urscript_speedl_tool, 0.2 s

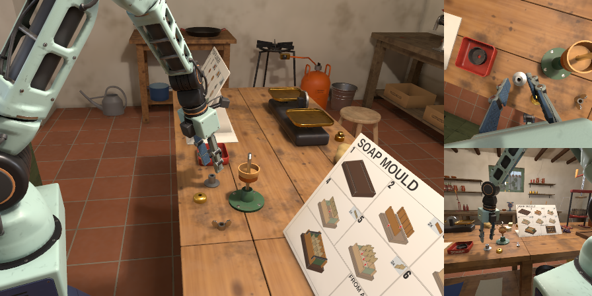R -18 497 841, 22 95 20, 68 0 -74, 44. Camera 577, 1 47 88, 100 -3 0

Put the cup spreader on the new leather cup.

speedl(in_tool([-0.014, -0.004, 0.044, -0.02, 0.03, -0.04]), a=5)
rq_move(173)
